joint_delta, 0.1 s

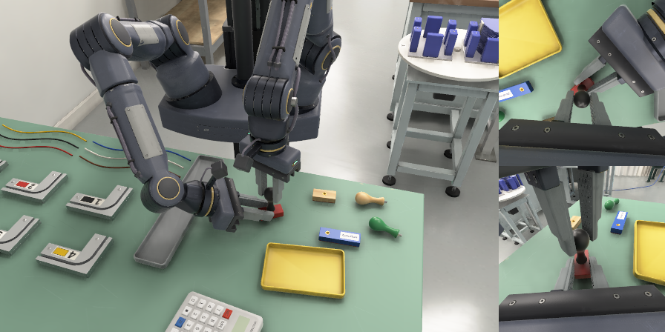R joints -10 69 7 73 41 61 57, 480 134 22, -35 81 -47, 92 40 -1, 24. L joints -33 38 -30 98 -3 52 163, 477 145 72, 0 0 -100, -46 -89 0, 26. Torso joints 448. Camera 1052 233 658, -73 -16 -66, -18 98 -5

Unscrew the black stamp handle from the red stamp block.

R499501498500499497500476 L500500500501500499500474
